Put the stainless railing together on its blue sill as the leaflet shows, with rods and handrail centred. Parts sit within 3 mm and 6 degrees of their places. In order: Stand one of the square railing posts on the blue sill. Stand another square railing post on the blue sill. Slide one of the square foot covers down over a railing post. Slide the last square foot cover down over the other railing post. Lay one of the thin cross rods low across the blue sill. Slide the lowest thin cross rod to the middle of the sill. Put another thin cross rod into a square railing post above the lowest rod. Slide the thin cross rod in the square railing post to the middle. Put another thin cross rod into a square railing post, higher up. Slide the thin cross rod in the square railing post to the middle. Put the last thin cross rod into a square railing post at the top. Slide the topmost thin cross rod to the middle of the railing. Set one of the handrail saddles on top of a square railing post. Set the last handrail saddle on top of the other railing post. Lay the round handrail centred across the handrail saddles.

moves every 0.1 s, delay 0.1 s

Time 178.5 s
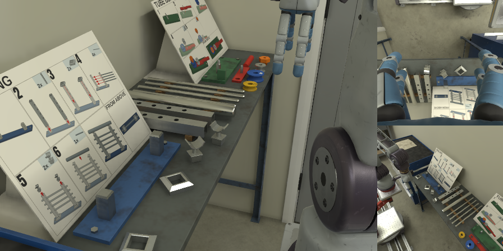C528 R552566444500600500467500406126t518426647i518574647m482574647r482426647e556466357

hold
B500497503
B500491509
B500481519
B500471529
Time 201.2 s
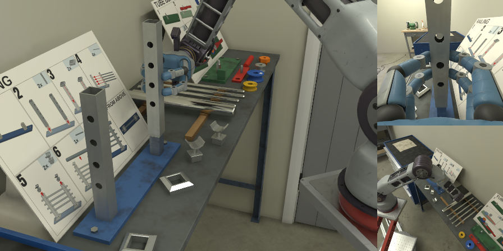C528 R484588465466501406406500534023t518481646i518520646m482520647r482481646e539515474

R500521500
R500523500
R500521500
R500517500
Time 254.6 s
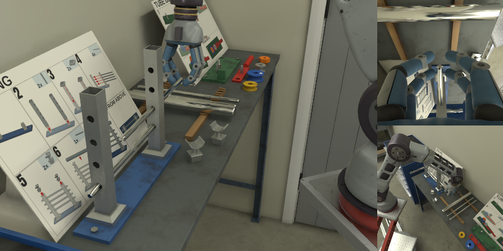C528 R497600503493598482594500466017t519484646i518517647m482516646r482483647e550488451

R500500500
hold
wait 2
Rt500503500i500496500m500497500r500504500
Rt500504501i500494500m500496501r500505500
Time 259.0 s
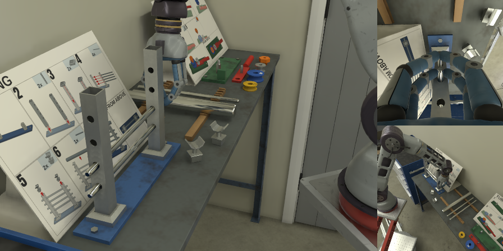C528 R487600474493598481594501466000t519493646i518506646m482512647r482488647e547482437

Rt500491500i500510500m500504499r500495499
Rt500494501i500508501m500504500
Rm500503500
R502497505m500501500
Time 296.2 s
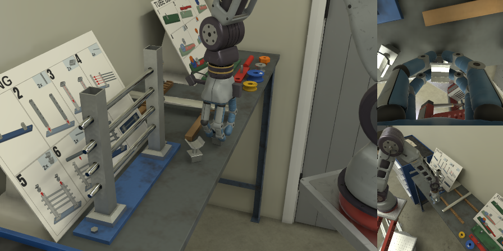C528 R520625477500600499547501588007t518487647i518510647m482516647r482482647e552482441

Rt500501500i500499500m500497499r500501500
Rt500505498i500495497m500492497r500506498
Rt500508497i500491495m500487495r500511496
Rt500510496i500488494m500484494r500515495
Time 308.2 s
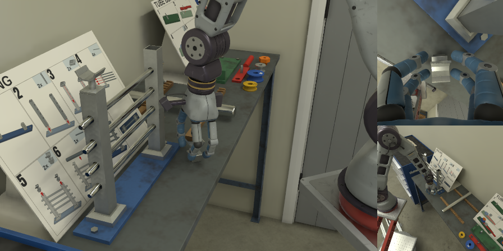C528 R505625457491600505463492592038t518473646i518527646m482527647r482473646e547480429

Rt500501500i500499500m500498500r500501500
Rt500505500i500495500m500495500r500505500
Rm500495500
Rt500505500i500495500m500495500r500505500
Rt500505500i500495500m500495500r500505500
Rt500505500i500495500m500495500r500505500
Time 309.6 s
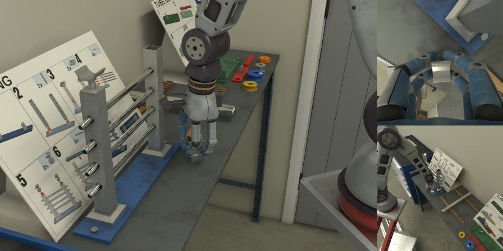C528 R505625457491600505463492592007t518489647i518512647m482511647r482483647e547480429

Rt500507498i500493497m500493497r500509498
Rt500509497i500490496m500492496r500511497
R500498500t500507497r500510496
R500487499t500504498i500496498m500493497r500509496
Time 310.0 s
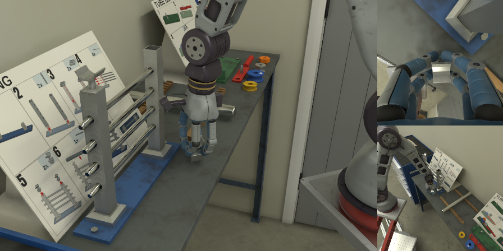C528 R505625457491600505463493592000t518492646i518508645m482509646r482486647e547480429

R501474499t500504498i500495498
R504460497t500503499i500497499m500497499r500501500
R506452496500501500500t500502499i500498499m500498499r500500501
R506447495500502500500t500503499i500497499m500497499r500501500
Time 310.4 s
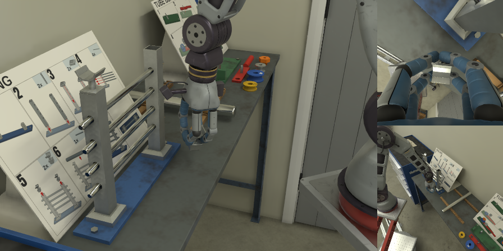C528 R505616457491600505463492592000t519492645i518506644m482506645r482492644e554475424

R503447496500504500500t500505498i500496498m500496499r500503499
R500447498499506500500i500495498m500494498r500505498
R498447499499508499500t500507497i500493497m500493497r500506497
R495447500500511499500
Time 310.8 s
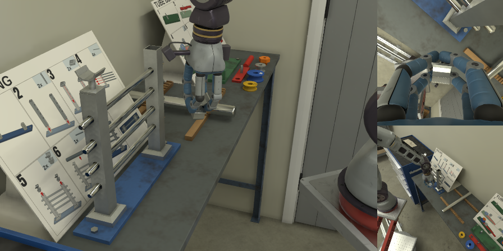C528 R507594455491599505468492594000t519492646i518505644m482506645r482492644e570469413

R491448501500513500500t500508497i500492497m500492497r500507497
R486449503500516500500m500491497
R481451505500519500500i500491496
R476454506500522500500
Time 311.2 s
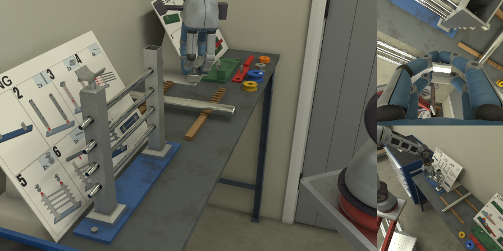C528 R504572456492599507486492599000t519493646i518505644m482506645r482493644e579467407

R470458508499523500500i500490496
R463466510500524500500
R460476512500523500500
R469493509500517500500t499508496i500490495r500507497
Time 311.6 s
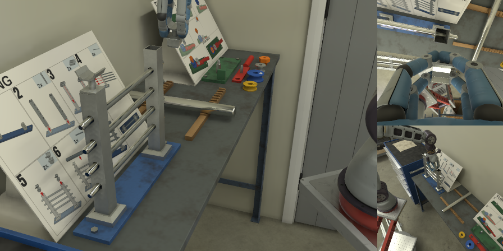C528 R492555459495599508518493598000t519493646i518504645m482505645r482493644e574468409

R481506505500509500500
R492508502
R496504501
hold
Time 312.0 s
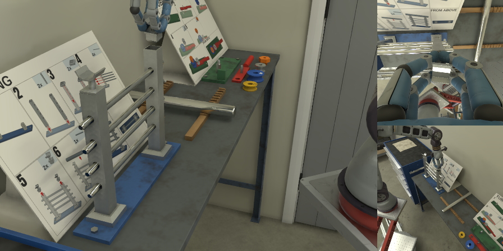C528 R483555462497600509534493594000t519493646i518504644m482505645r482493644e565470413

Rm500492497
hold
Ri500490495
hold
R500500500497499500500
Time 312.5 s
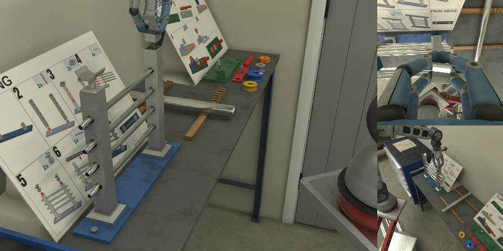C528 R483555462496599509533493594000t519493646i518504644m482505645r482493644e565470413

R500501500495497500500
R500502500493496500500
R500502499493495499500
R499503500493495499500i500489494m500493497
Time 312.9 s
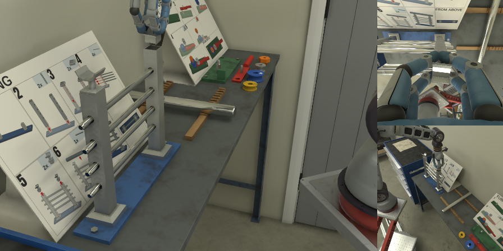C528 R483556461496600502530500596000t518493646i518504644m482505645r482493644e564470415

R499503500493496499500
R500504500495497500500
R500506500497498500500m500493498
R500508500
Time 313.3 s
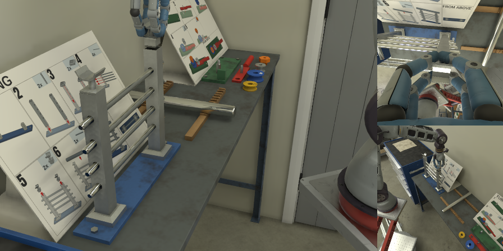C528 R482557461497600493524507597000t518492646i518504644m482505645r482493644e562471417

R500510500
R501510500
R500510500
R500506500
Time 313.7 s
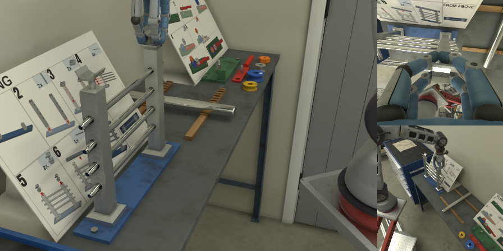C528 R482561461497600493524508597000t518492646i518504644m482505645r482493644e560472418

hold
hold
R500500500t500507497i500492496m500495498r500506498
R500499500t500502499i500497498m500498499r500502499
R500498500t500499500i500501500m500501500r500499500
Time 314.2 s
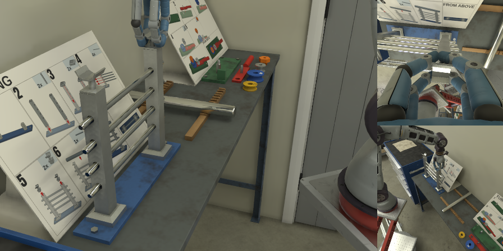C528 R482562461497600493524508597000t518492646i518504644m482505645r482493644e560472419

hold
Rt500499500i500501500m500501500r500499500
R500499500i500501500m500501500r500499500
Rt500497500i500503500m500503500r500497500
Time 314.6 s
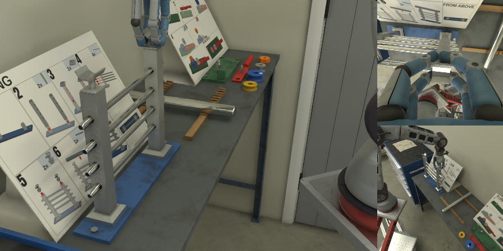C528 R482562461497600493524508597000t519490646i518505644m482506645r482491645e560472418

R500498500t500493500i500508501m500510501r500491501
R500496500t500488500i500513502m500516501r500487502
R500492500t500487500i500516502m500520501r500486502
R500483500t500489500i500515501m500517500r500486501
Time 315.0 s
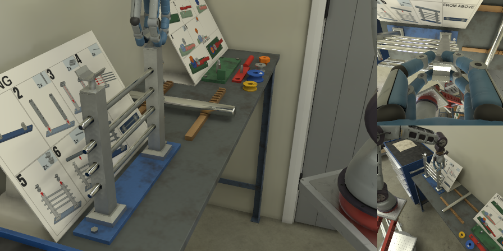C528 R482561461497600493524508597014t519483646i518512645m482515646r482484645e560472418

R500474503t500493500i500511500m500509500r500490500
R503473517500501499500i500507500m500502500
R505481533501502499500i500504500r500499500
R506498544502503499500i500502500
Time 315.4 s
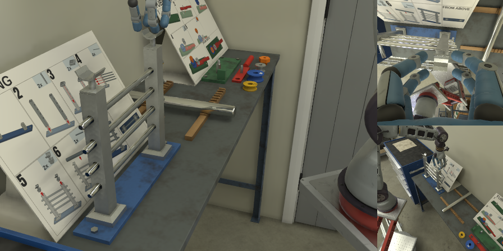C528 R483552463497600493524507597040t519472647i518528646m482530646r482470646e562471418

R506515547502503499500
R506530545502503499500
R505538540502503499500
R504542535502502499500
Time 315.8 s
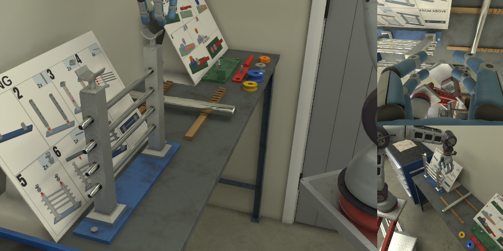C528 R486556482498600495528505596042t519471646i518529646m482529647r482471646e557475427

R504545533502502499500
R504546531502502500500
R504546530502502500500
R504546529
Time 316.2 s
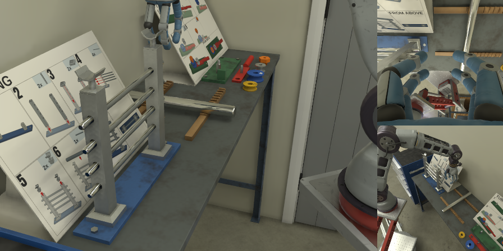C528 R487574496500600497531503595042t519471646i518529646m482529647r482471646e551480437

R504547529502501500500
R505548529502501500500
R505547529
R506546529501501499500
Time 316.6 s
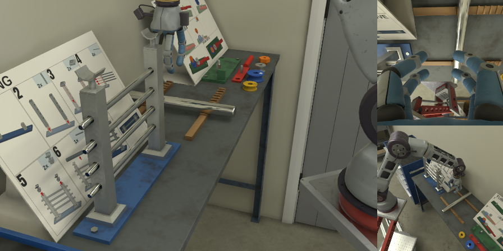C528 R489594508500600499533501594042t519471646i518529646m482529647r482471646e546488447

R506544528
R506537524
R504527518
R502514510
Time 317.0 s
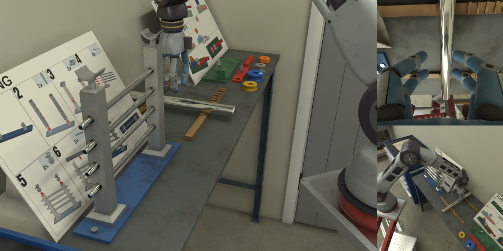C528 R492611519501600499534500594042t519471646i518529646m482529647r482471646e541498459

R500505504
hold
hold
R500509500
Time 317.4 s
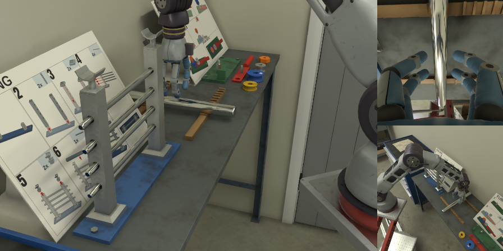C528 R492615522501600500534500594042t519471646i518529646m482529647r482471646e540501461

R500517500
R500521500
R500517500501500501500
R500516500
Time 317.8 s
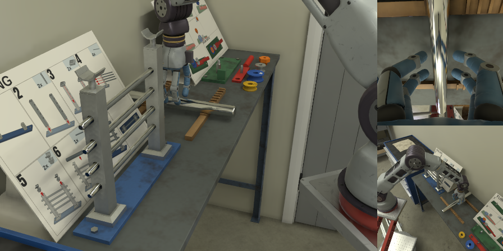C528 R492621522501600500534500594042t519471646i518529646m482529647r482471646e539503463

R501513500
R501508500
hold
hold
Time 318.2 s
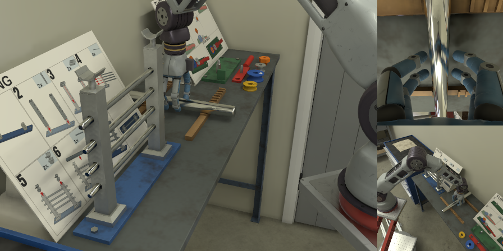C528 R492626522500600500534500594042t519471646i518529646m482529647r482471646e538505464

Rt500502500i500499500m500498500r500501500
Rt500505500i500496500m500495500r500505500
hold
Rt500505500i500496500m500495500r500505500
Rt500505500i500496500m500495500r500505500
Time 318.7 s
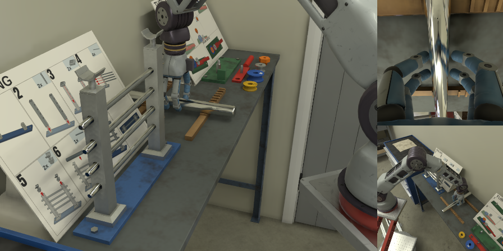C528 R492626522500600500534500594034t519476646i518526646m482525647r482475646e538505464

Rt499500500i500496500m500495500r500505500
Rt500499500i500496500m500495500r500505500
Ri500496500m500500499r500499500
Ri500496500
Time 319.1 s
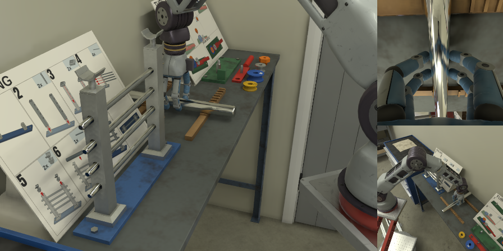C528 R492626522500600500534500594030t518476647i518522646m482522647r482477647e538505464

Rt500507498i500492498m500490497r500510497
Rt500518494i500477491m500474491r500527490
Rt500527488i500464481m500462481r500539480
R499498500t500529486i500461478m500460478r500541477
R500488500r500541477
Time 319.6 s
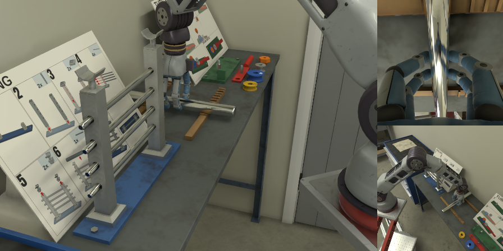C528 R492626522500600500534500594025t519479646i518520646m482519646r482479646e538505464

R500475499
R502463494500498500500t500527487m500461478
R503456489500496500500
R506451483500495500500
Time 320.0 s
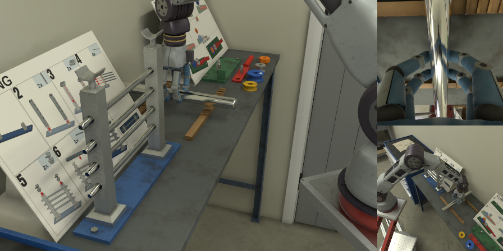C528 R492618521500600500533500594024t519479646i518519646m482519646r482479646e540501461

R506450479500494500500
R506451476499493499500
R505451476499492499500
R504451475499491500500
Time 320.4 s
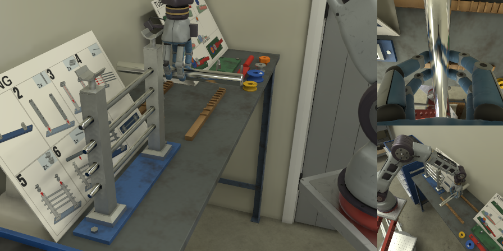C528 R495598513500600501525499597024t519479646i518519646m482519646r482479646e547489450

R502451474500490500500
R500453473500489500500
R499453472500488499500
R496454470499486499500
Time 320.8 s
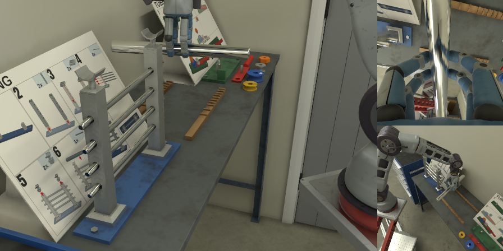C528 R496578502500600501511499599024t519479646i518519646m482519646r482479646e554480438

R494456468499485500500
R490459466499482500500
R488461464500480500500
R483466461500477500500
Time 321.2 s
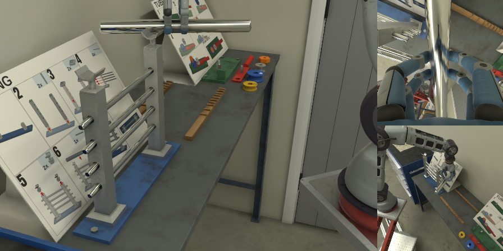C528 R493560489500600500489500599024t519479646i518519646m482519646r482479646e560474428

R481470459500475500500
R477478456499473500500
R476484454499472500500
R476491453499471500500
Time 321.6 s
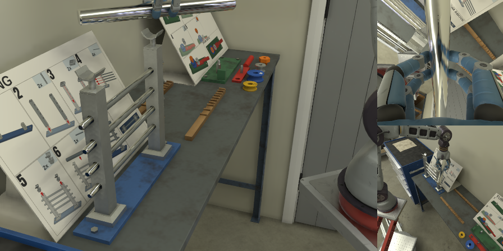C528 R486548473500600501456499590024t519479646i518519646m482519646r482479646e562472419

R477495452500471500500
R480498450500471500500
R483500448500471500500
R489500449499473500500
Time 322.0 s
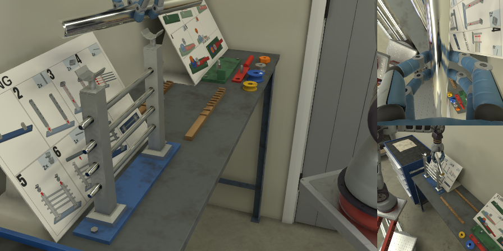C528 R476546453501600501423500564024t519479646i518519646m482519646r482479646e560471413

R493502452499476500500
R498509468499485500500
R499515485500493500500
R500512497
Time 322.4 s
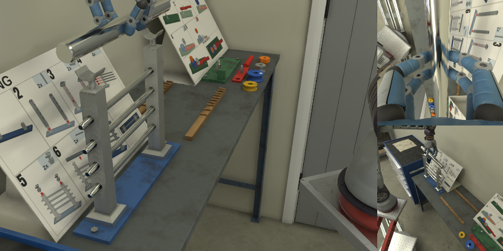C528 R472548434500600501406500535024t519479646i518519646m482519646r482479646e561470408

R500505499
hold
hold
hold
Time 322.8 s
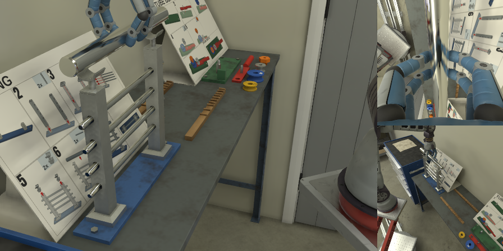C528 R472552433500600501406500534024t519479646i518519646m482519646r482479646e561470408

R500503501i500463479m500460477
R500506502
R500508502
R500507502
R500506501
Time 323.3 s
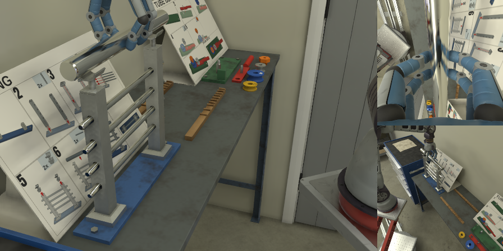C528 R472554434500600501406500534024t519479646i518519646m482519646r482479646e560471408

R500504500
R500502500
R500501500
hold
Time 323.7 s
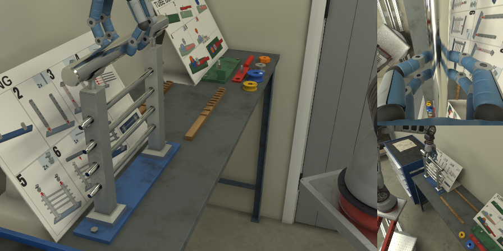C528 R472556434500600501406500534024t519479646i518519645m482519646r482479646e559471409

hold
R500500500t500521492i500471487m500469485r500532485
Rt500507498i500489497m500488497r500512497
Rt500499500i500500501m500500501r500500501
Ri500501500m500501500r500500499
Rt500500499r500500499
Ri500500499m500500499
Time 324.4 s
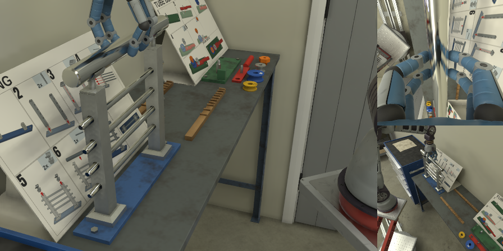C528 R472556434500600501406500534029t519476646i518521646m482521647r482476647e560471409

Rt500498500i500502500m500502500r500498500
Rt500494500i500508500m500509500r500494500
Rt500489500i500512500m500512500r500489500
Rt500492500i500510500r500492500
Rt500497500m500505500r500496500
